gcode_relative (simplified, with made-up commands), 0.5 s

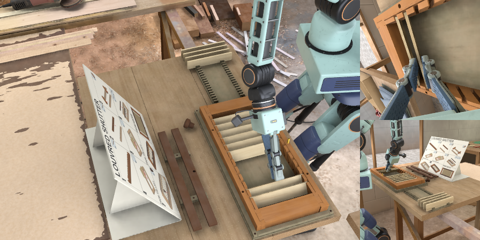R 265 413 55, -16 62 -77, 19 -75 -64, 12. Camera 548 1135 1056, -2 -69 -73, -100 5 -2

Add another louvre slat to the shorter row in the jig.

G91 G1 X22.9 Y-99.1 Z22.3 A-6.3 B-1.5 C-0.1 S12.0
